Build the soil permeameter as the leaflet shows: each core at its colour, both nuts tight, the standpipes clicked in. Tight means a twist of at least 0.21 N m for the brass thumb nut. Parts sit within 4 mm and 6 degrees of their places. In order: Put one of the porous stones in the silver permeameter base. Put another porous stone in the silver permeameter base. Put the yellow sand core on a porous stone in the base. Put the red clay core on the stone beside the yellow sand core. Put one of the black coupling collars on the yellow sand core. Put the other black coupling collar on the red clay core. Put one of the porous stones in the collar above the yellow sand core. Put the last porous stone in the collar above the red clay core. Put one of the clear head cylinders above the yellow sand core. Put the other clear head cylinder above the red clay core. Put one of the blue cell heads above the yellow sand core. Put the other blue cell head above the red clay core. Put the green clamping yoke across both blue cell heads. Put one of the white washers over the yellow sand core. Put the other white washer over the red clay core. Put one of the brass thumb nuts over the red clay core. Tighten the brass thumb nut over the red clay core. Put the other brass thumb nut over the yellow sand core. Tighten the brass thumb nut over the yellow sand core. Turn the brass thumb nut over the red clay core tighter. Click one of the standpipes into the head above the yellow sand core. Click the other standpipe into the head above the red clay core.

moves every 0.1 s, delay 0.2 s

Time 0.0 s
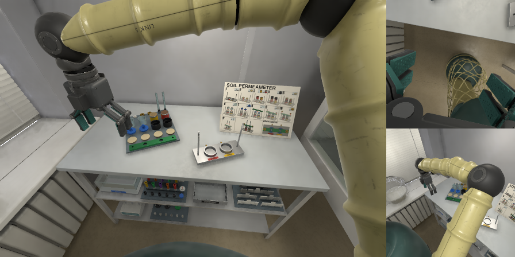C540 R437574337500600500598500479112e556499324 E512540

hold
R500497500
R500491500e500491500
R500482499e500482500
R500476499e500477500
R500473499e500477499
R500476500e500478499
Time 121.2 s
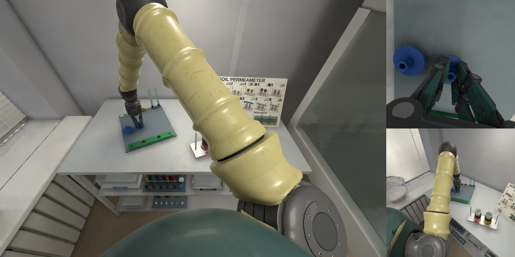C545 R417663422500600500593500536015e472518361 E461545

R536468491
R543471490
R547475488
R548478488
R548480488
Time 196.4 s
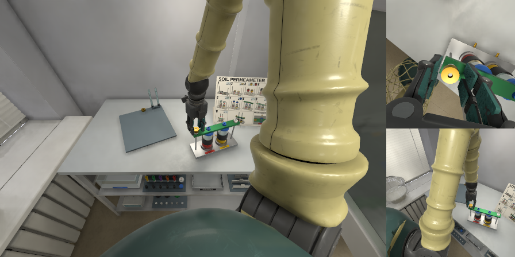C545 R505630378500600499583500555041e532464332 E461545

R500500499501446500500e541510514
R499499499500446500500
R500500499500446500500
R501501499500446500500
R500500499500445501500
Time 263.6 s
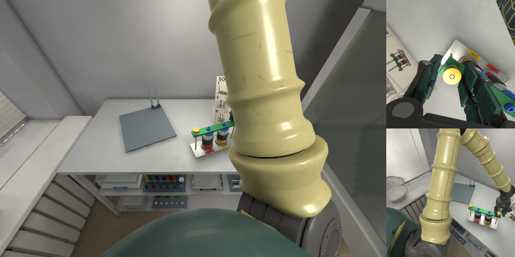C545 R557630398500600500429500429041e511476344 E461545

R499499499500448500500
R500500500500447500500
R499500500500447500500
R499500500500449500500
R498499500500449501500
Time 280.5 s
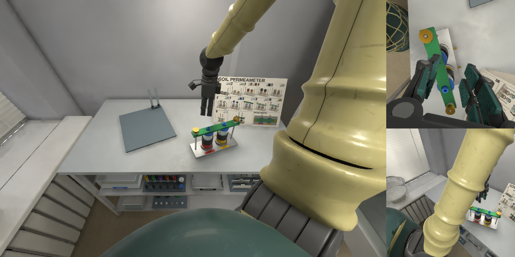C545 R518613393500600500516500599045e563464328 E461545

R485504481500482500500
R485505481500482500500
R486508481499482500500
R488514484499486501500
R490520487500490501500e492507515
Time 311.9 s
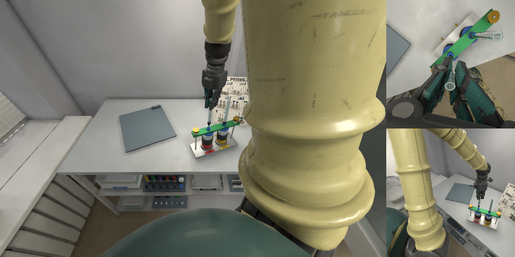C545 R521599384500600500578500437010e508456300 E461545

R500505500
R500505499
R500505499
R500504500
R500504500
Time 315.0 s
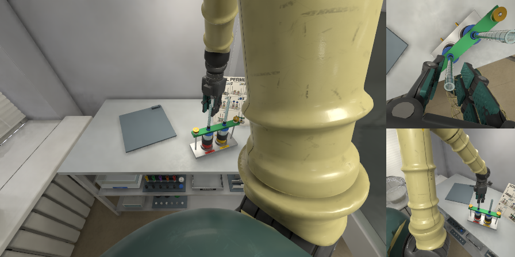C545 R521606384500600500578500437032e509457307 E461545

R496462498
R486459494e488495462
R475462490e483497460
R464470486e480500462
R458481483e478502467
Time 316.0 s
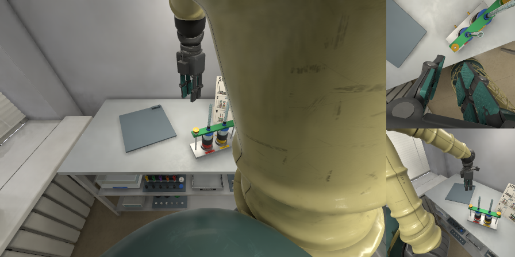C545 R497581374501600501578500437032e496455275 E461545

R491508496
R496505498
R499502499
hold
hold
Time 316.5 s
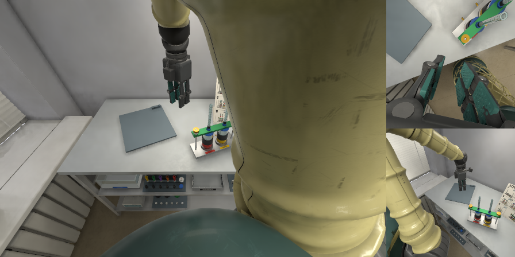C545 R488585371501600500578500437032e495456274 E461545

hold
hold
hold
hold
hold
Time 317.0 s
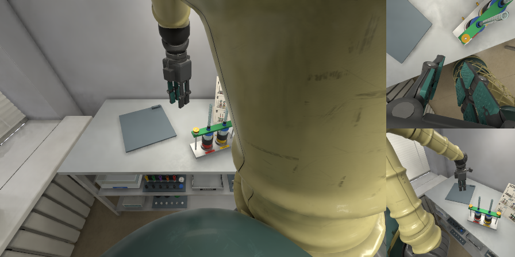C545 R488585371500600500578500437032e495456274 E461545

hold
hold
hold
hold
hold
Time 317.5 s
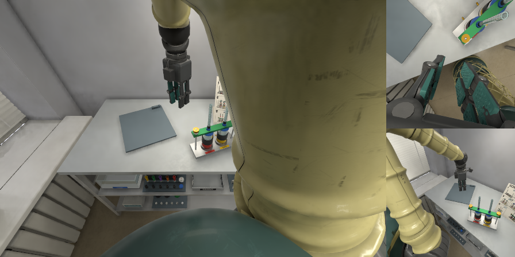C545 R488585371500600500578500437032e495456274 E461545

done
